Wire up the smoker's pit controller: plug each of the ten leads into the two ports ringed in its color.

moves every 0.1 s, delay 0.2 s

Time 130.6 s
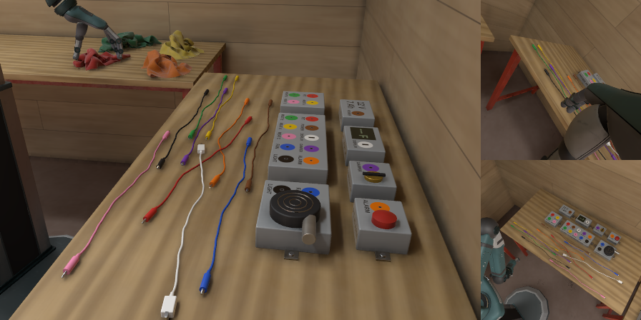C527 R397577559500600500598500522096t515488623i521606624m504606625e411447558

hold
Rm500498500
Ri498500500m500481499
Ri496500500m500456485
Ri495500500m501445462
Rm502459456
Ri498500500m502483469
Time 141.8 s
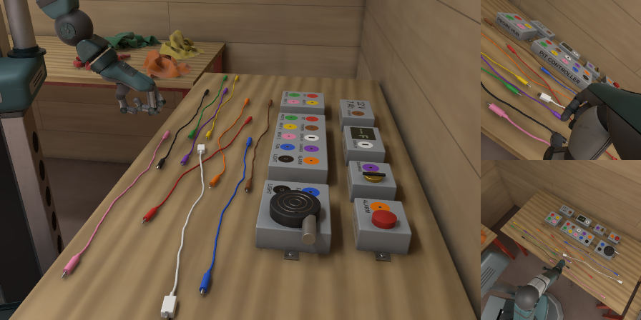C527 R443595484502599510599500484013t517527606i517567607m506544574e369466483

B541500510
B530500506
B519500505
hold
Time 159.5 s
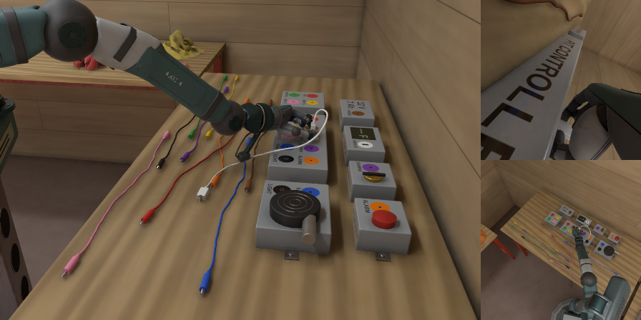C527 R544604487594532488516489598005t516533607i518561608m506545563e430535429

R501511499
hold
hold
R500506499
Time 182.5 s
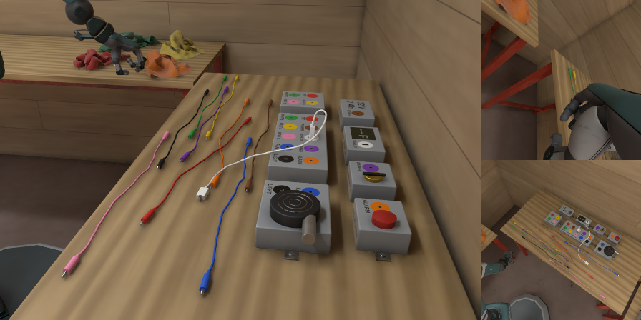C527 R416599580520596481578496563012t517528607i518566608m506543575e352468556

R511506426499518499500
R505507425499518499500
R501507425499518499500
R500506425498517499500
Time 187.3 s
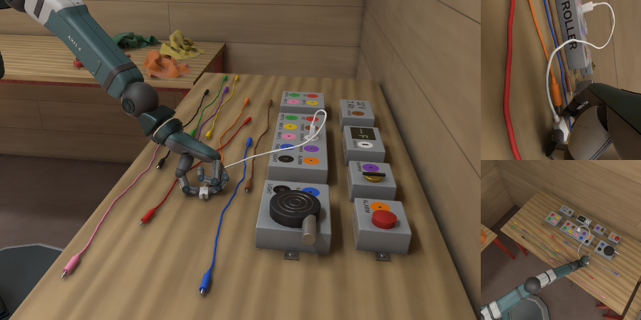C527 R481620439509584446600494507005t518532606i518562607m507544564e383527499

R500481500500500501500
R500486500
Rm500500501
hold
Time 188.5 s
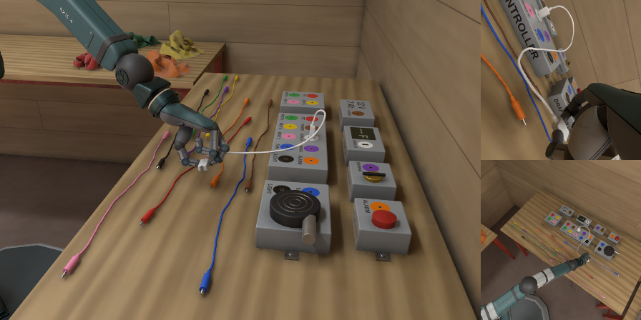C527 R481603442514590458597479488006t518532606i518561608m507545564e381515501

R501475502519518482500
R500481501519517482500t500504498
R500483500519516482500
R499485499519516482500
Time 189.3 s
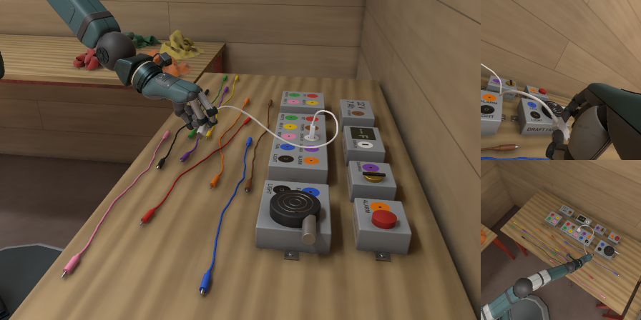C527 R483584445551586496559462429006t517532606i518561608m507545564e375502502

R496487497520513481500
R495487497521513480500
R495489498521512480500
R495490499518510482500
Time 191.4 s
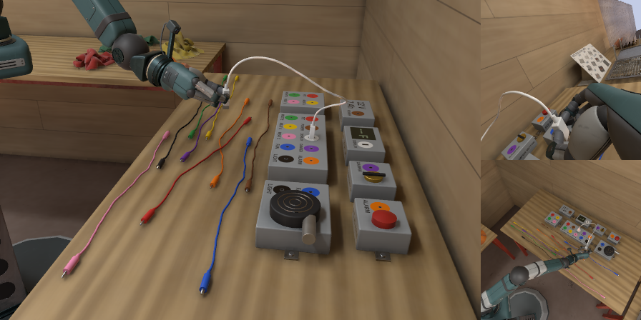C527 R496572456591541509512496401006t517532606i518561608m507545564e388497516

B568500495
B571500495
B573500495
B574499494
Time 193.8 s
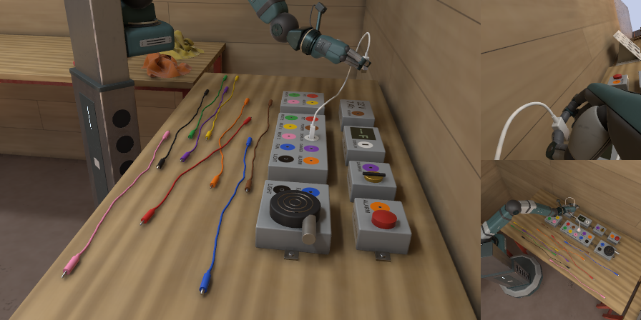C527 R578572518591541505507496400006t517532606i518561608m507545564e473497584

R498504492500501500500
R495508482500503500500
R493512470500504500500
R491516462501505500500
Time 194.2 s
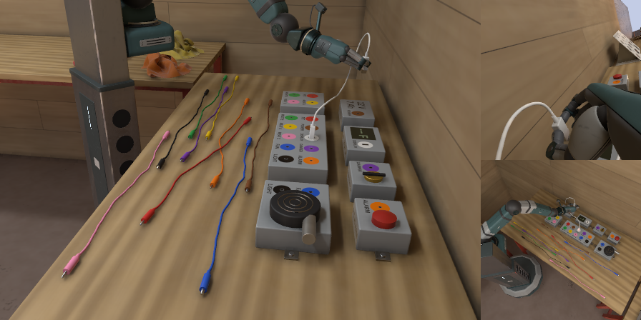C527 R577573517591541504506496400006t517532606i518561608m507545564e473497583

R489519455501506499500
R486521450501507499500
R485523447501507499500
R486522447501507499500t501505498i501495498m500500499
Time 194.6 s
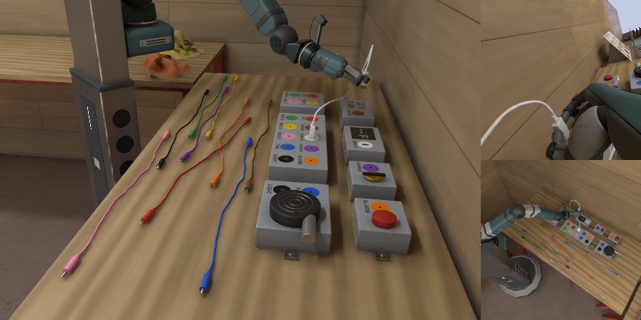C527 R574579502591541498499497400006t517532606i518561608m507545564e473506576

R487519453501506499500t501506497i501494497
R488516459501505499500t501507497i501493497
R490512470500504500500t501508496
R492508479500503500500t501509496i501492496
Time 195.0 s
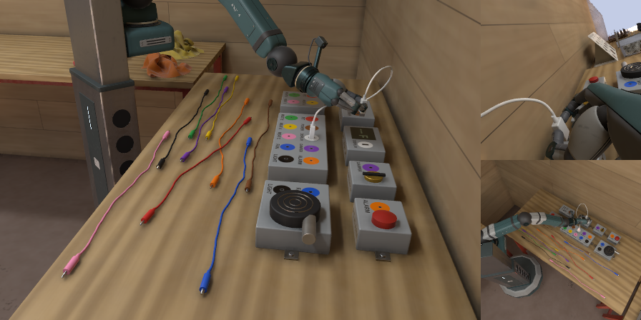C527 R569588481591540490489499401006t517532606i519561608m507545563e472521567

R496504488t501507497i501493497
Rt500504498i500496498
Ri500497499
R499499500
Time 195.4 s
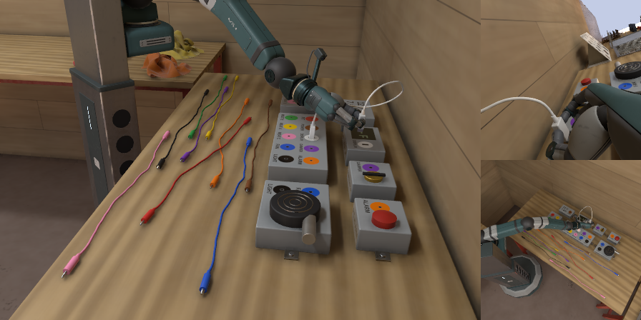C527 R567592471591540486485500401006t517532606i518561608m507545563e471530564

Rm500500501
hold
hold
R503501504501499501500
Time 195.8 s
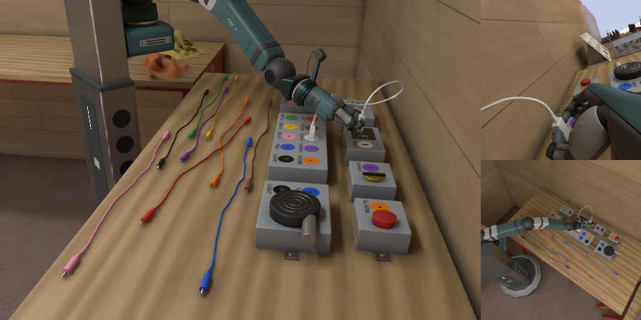C527 R566592471591540486485500401006t517532606i518561608m507545563e471530564

R508502508502498502500
R513504511503497504500
R515506513504497505500
R513510513503497505500
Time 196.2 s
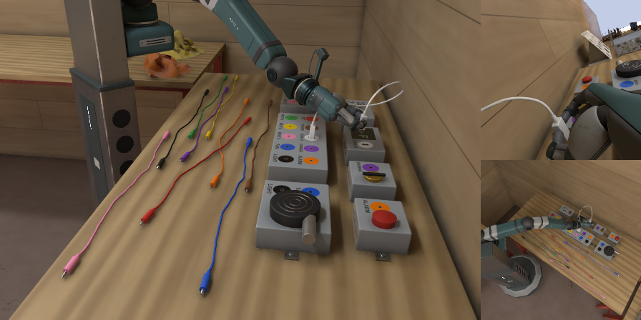C527 R569593473590542488487501401006t517532606i518561608m507545564e471530564

R509515510502498504500
R505517505
R502515502
R500512501500500500500
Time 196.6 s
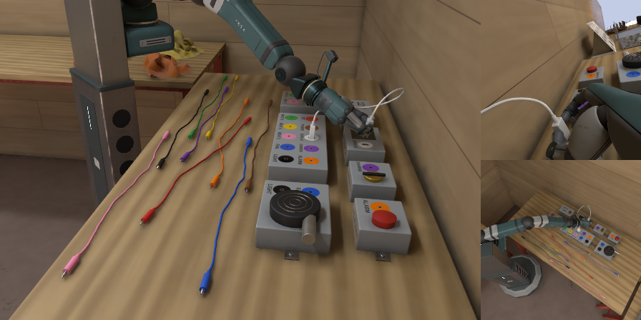C527 R573598478588548493490504401006t517532606i518561608m507545564e474533566

R500507500
R500505500
R500503500i501496498
R500502501t501505498i501495498
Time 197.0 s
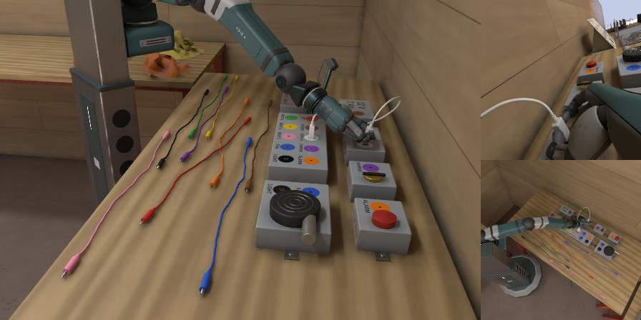C527 R573603478587548494490505401006t517532606i518561608m507545564e474537566

R501502501t501506497i501494497m500500499
R501502501t501507497i501493497
R501502501
R500502501500499501500t501508496i502492496
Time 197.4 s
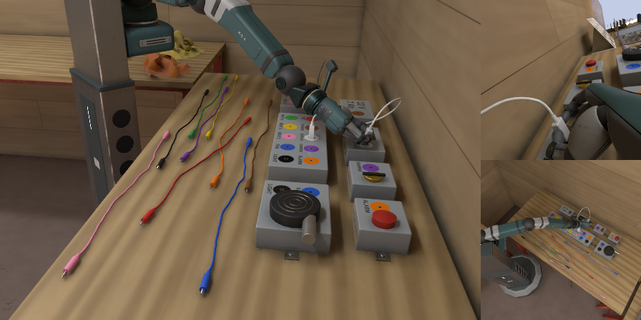C527 R573603478587548494490504401006t517532606i518561608m507545563e474539566

R499502501499499503500
R499501501499498504500
R499501502499498505500
R499501502499498505500
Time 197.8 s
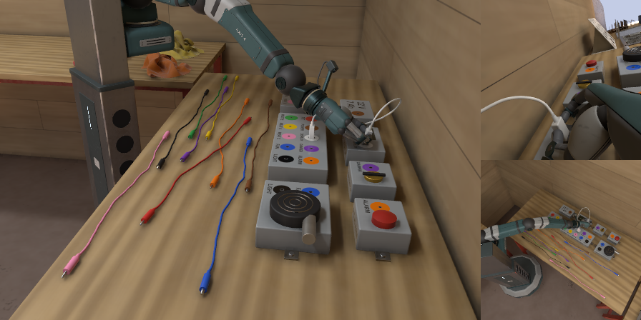C527 R573604478586551494491503400006t518532606i519561608m507545563e474538566

R499501502499498504500
hold
hold
R501500501501500499500
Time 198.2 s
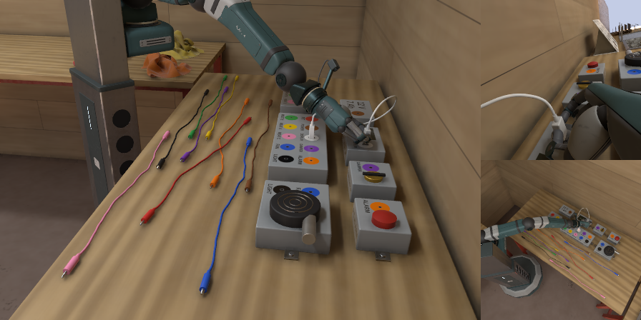C527 R572604479583556496494502400006t518532606i519561608m507545563e474537566

R501501501502501497500t500514493i501487493m500499501
R500501501502502496500t501520489i503482489
R500501501503502496500t502521488
R500501501503502497500i504480488m500500499
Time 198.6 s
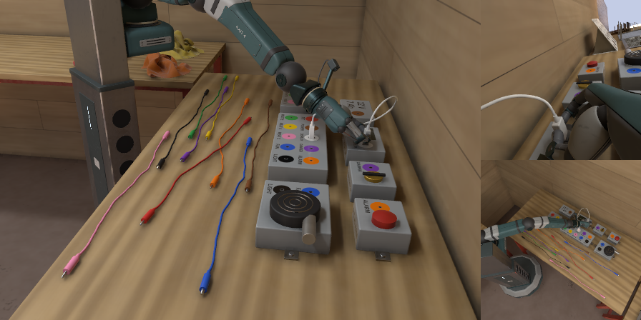C527 R572604478584554495492503400005t518532606i518561608m507545563e474537566

R500501501503502496500t502521487m500501499
R500501501502502497500
R501501501502501497500
R501502501
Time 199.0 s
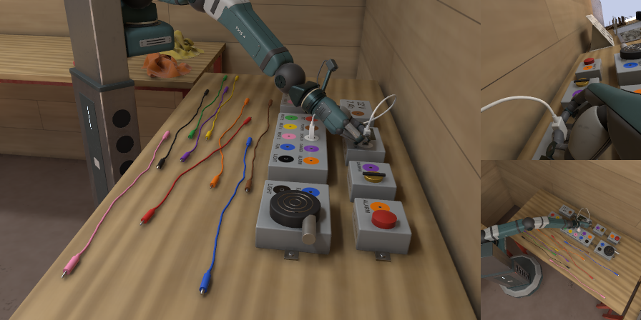C527 R572604478586550495489507401005t517533606i519561608m507545563e474537566

R501503501
R502504501
R502504502
R501505502
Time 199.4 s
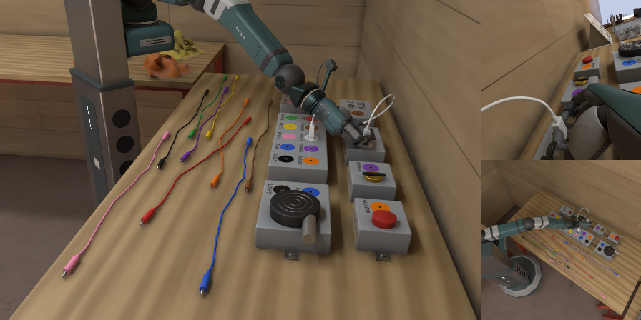C527 R572604478587549494489509401005t517533606i519561608m507545563e474537566

R500506502
R500507502
R502508502
hold
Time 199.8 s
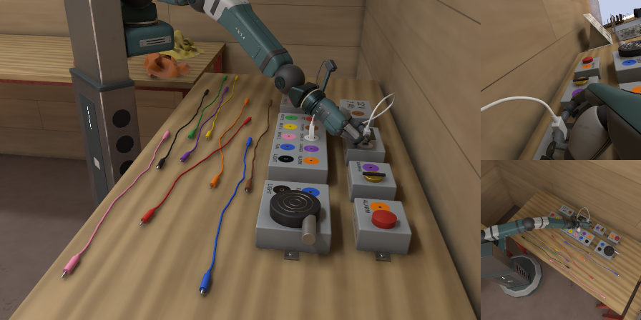C527 R572604478587548494489508401005t517533606i519561608m507545563e474537566

R501508502
hold
hold
hold
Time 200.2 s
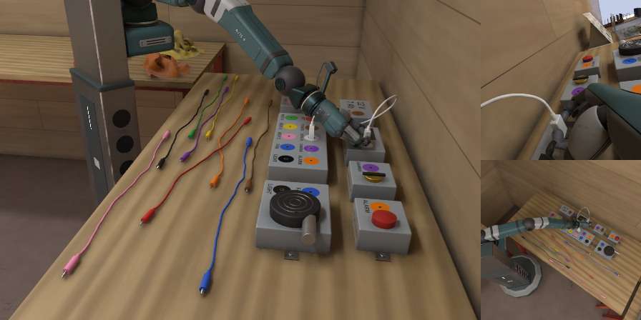C527 R572605478587549494489509401005t518533606i519561609m507545563e474538566

hold
hold
hold
hold
hold
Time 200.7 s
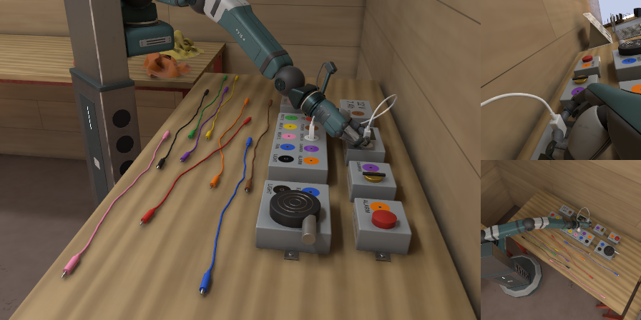C527 R572605478587549494489509401005t518533606i519561609m507545563e474538566

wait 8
Rt501520488i503479486
hold
hold
hold
hold
hold
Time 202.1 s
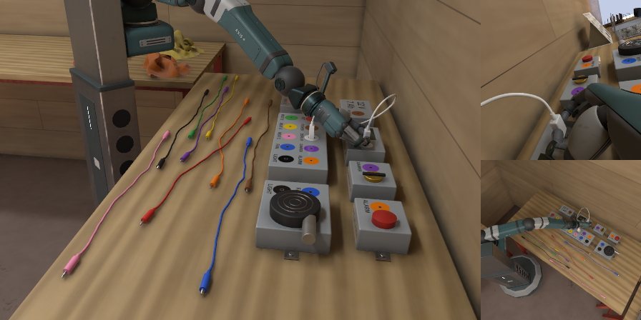C527 R572605478587549494489509401005t518533606i519561608m507545563e474538566

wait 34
Rt501520489i503479485
hold
hold
hold
hold
hold
hold
hold
hold
hold
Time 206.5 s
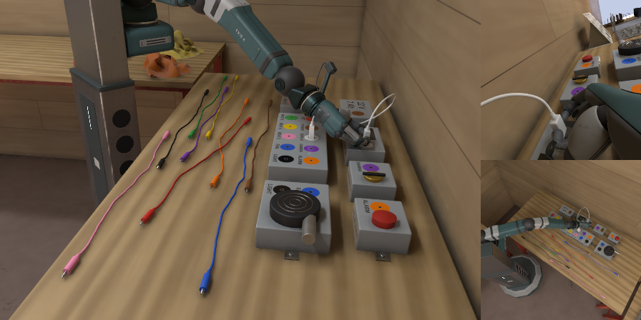C527 R572605478587549494489509401005t518533606i519561608m507545563e474538566

hold
hold
hold
hold
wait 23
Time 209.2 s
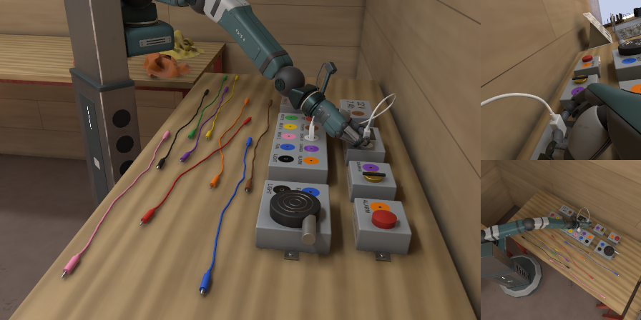C527 R572605478587549494489509401005t518533606i519561608m507545563e474538566

hold
hold
R501503502
hold
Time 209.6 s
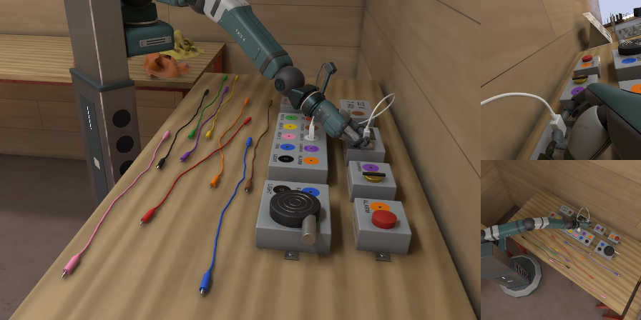C527 R572606478587549494489509401005t518533606i519561608m507545563e474538566

hold
hold
hold
hold
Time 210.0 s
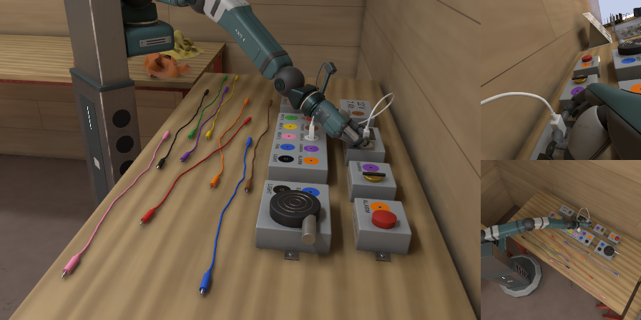C527 R572606478587549494489509401005t518533606i519561608m507545563e474538566

hold
hold
hold
hold
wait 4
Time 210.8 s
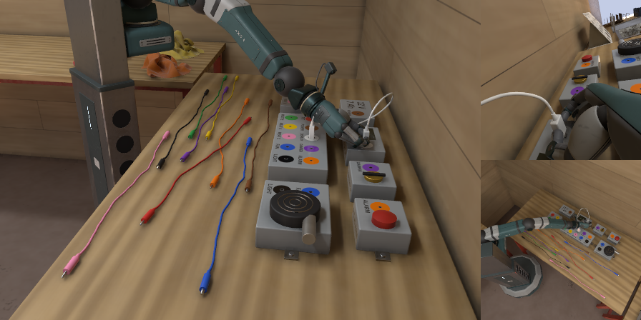C527 R572606478587549494489509401005t518533607i519561608m507545563e474538566

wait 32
R502500501
R501499500500500500500t501516492i502484489
Rt500506498i500494497
Rt500499500i500501500
Rt500497500i500504501
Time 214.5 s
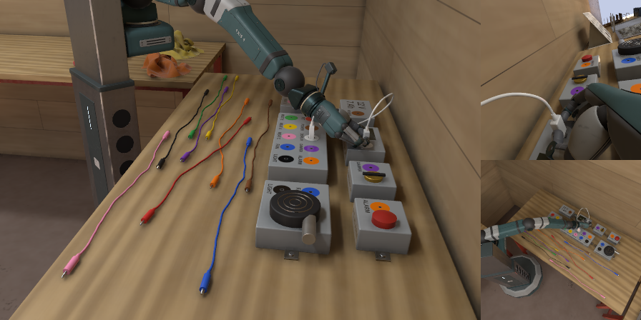C527 R572606478587549494489509401005t518533607i519561608m507545563e474538566

Rt500495499i500506500
Rt499492501i498508500m500499505
Rt499495500i498505499m500498507
Rt500498500m500498507
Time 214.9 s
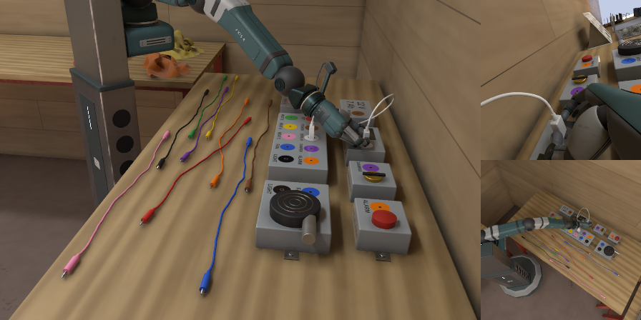C527 R572606478587549494489509401010t518529607i519564608m507545563e474538566

R501499501t500501499m500500506
R501497501i500499500m500500505
R501496501
hold
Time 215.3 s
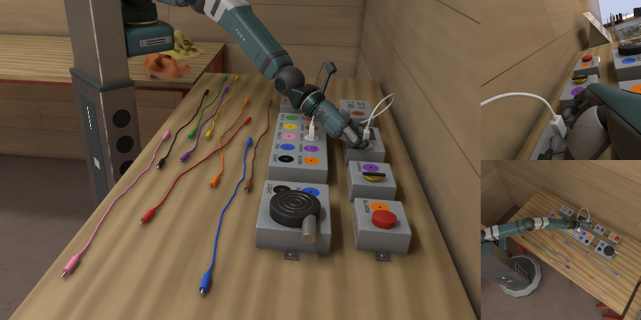C527 R572605478587549494489509401016t517525607i517569607m507543571e474538566

hold
R500499500
R500499500
hold
hold
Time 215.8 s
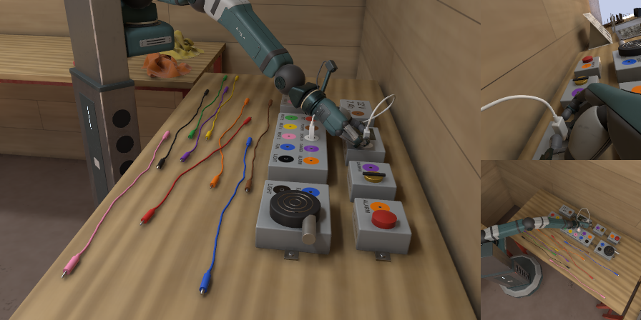C527 R572604478587549494489509401015t517525606i517568608m507543574e474537566

R500497499499500500500
R500494498497499499500
R500490498495499499500
R500490497495499499500
R500491497496499500500
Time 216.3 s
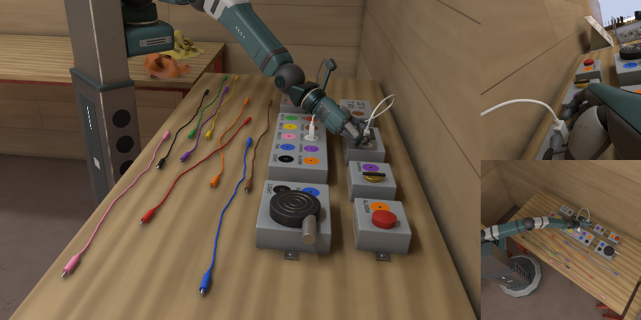C527 R572603478588548493489506401015t517525606i517568608m507543574e474537566

R500494498497499500500
R500496499
R500498500499500499500
hold
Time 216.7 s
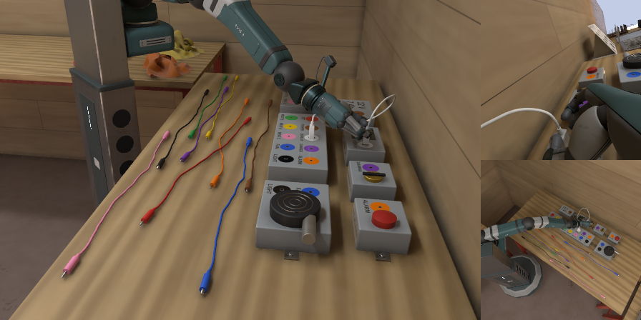C527 R572599477588547492491500400015t517525606i517568608m507543574e474535566

Rt500504500i500495500
hold
Ri500495500
Rt501503500i501495500
